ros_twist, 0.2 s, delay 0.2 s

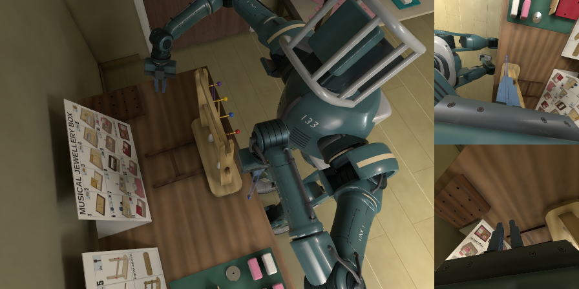R 459 -380 146, 24 19 -95, -93 32 -17, 14. L 276 116 341, 2 -3 -100, 100 -6 3, 0. Base. Camera 455 363 1097, -12 -42 -90, -95 31 -2

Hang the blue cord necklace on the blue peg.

right_twist: {linear: {x: 0.000, y: 0.000, z: 0.000}, angular: {x: 0.00, y: 0.00, z: 0.00}}
right_gripper: {position: 0.014}
left_twist: {linear: {x: -0.063, y: -0.204, z: 0.024}, angular: {x: -0.22, y: -0.11, z: 0.08}}
left_gripper: {position: 0.000}
cmd_vel: {linear: {x: 0.000, y: 0.000}, angular: {z: 0.00}}
